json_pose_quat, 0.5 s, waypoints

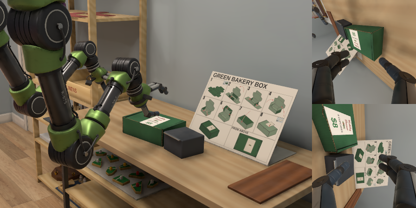R 605 -75 198, 90 12 -41, 41 6 91, 69, tips 0 -44 145, 12 43 147, -12 42 146. L 619 227 170, 38 -69 -62, 15 71 -69, 70, tips 0 44 146, 12 -42 146, -12 -43 147. Base. Camera -336 -1170 614, 62 73 -28, 77 -64 1
{"right": {"position": [0.605, -0.075, 0.198], "rotation": [0.357, 0.552, 0.633, 0.409], "gripper": 0.069, "thumb": [0.000, -0.044, 0.145], "index": [0.012, 0.043, 0.147], "middle": [-0.012, 0.042, 0.146]}, "left": {"position": [0.619, 0.227, 0.170], "rotation": [0.208, -0.004, 0.900, -0.384], "gripper": 0.070, "thumb": [0.000, 0.044, 0.146], "index": [0.012, -0.042, 0.146], "middle": [-0.012, -0.043, 0.147]}, "base": [0.000, 0.000, 0.000]}

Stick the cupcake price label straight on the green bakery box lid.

{"done": true}
